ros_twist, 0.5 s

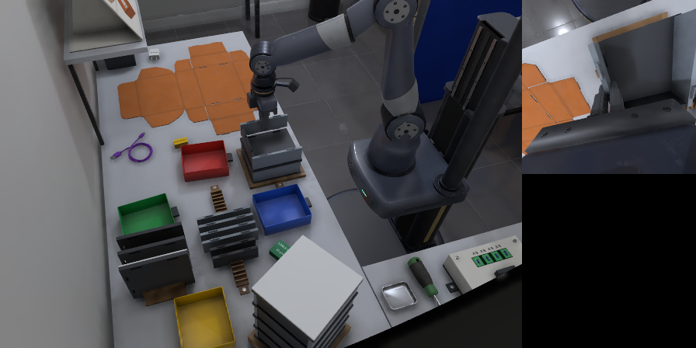R 446 -117 111, 0 0 -100, -4 100 0, 7. Base. Camera 686 800 969, -16 -64 -76, -97 25 -1

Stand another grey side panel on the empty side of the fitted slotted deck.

twist: {linear: {x: 0.000, y: 0.006, z: -0.009}, angular: {x: 0.00, y: 0.00, z: 0.00}}
gripper: {position: 0.000}
cmd_vel: {linear: {x: 0.000, y: 0.000}, angular: {z: 0.000}}
